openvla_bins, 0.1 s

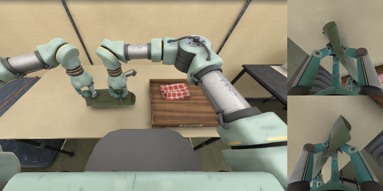R -124 -3 534, 0 64 77, -1 77 -64, 9, tips 0 -18 145, 4 3 145, -13 6 145. L -293 -6 535, 0 64 77, 1 -77 64, 6, tips 0 17 144, 4 -1 144, -12 -4 144. Base. Head 0 50. Camera 528, 0 -64 -77

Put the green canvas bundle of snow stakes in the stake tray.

131 126 126 128 128 128 0 128 128 128 128 128 128 128 128 128 131 126 126 128 128 128 0 128 128 128 128 128 128 128 128 128 128 128 128 128 128
